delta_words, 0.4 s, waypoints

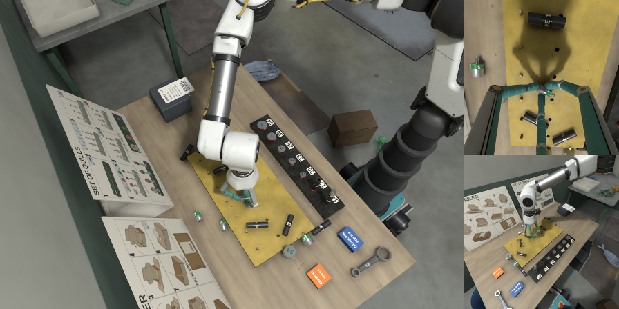R -1 910 366, 0 100 0, 100 0 9, 14, tips 0 -12 198, 12 7 199, -12 7 199. Base. Camera 946, -3 87 50, 100 4 0

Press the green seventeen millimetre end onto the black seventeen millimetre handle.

R right 19 up 68 away 2 tipnear 13 ccw 29 tipright 3 close 14t500507498i485493495m515494495 B500500500
